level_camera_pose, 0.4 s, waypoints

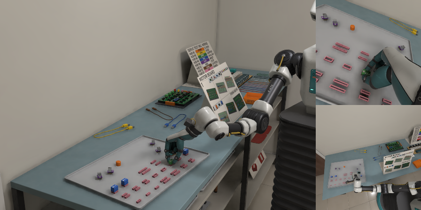R 55 696 1394, -19 94 -28, -82 0 58, 2, tips 15 34 124, 16 58 125, 6 44 71, -10 40 63, -21 40 57. Base. Camera 722, 0 31 95, 100 0 0
R514674598481594472418500558002t500500500i500500500m500500500r500500500l500500500 B500500500

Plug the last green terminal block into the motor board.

R514672598481594472418500558000t501512496i502488495m500500495r500500495l500501497
